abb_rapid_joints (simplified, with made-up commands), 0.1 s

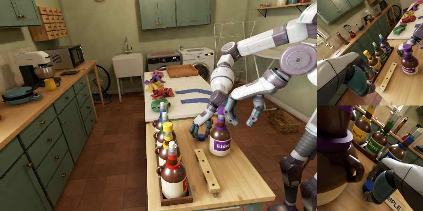R joints 75 43 -102 101 25 -50 77, 659 -128 -2, 0 0 -100, 98 17 0, 39, tips 22 28 154, 34 87 155, 9 88 154. L joints 48 54 -28 119 62 -80 14, 620 250 317, 0 0 -100, -87 50 0, 23, tips 21 -36 153, 34 -79 154, 9 -80 154. Torso joints 553. Camera 925 804 664, -2 -91 -42, -100 6 -8
T_ROB_R: MoveAbsJ [75.3,43.4,-101.8,100.9,24.9,-50.5,76.6], v10, fine, tool0;
T_ROB_R: g_MoveTo 39.2;
T_ROB_R: Set_thumb [21.7,28.1,153.7];
T_ROB_R: Set_index [34.0,87.3,154.8];
T_ROB_R: Set_middle [8.6,88.2,154.3];
T_ROB_L: MoveAbsJ [47.8,54.1,-28.4,119.4,61.8,-79.5,13.8], v10, fine, tool0;
T_ROB_L: g_MoveTo 23.0;
T_ROB_L: Set_thumb [21.2,-36.2,153.4];
T_ROB_L: Set_index [34.1,-79.4,154.5];
T_ROB_L: Set_middle [9.1,-79.8,154.5];
Set_torso [553.4];

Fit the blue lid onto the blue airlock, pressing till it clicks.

T_ROB_R: MoveAbsJ [75.2,43.4,-101.7,100.9,24.7,-50.4,76.7], v20, fine, tool0;
T_ROB_R: g_MoveTo 22.3;
T_ROB_R: Set_thumb [21.7,28.1,152.7];
T_ROB_R: Set_index [34.0,86.3,154.8];
T_ROB_R: Set_middle [8.7,83.2,154.3];
T_ROB_L: g_MoveTo 23.1;
T_ROB_L: Set_thumb [21.2,-35.8,152.6];
T_ROB_L: Set_index [34.1,-79.3,154.5];
T_ROB_L: Set_middle [9.1,-79.7,154.5];
